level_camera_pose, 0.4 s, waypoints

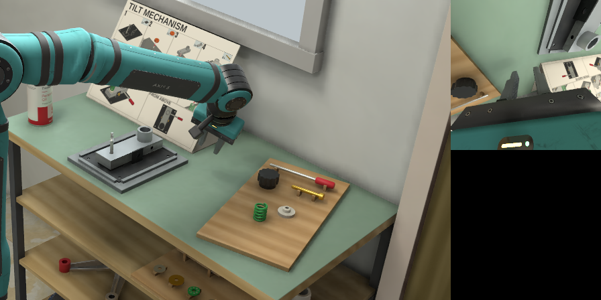R 48 869 1571, -12 89 45, -89 -29 34, 31. Camera 962, 5 49 87, 100 -10 0
R512717643488589545411471534031

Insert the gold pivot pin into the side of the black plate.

R545720629504590544464461585023
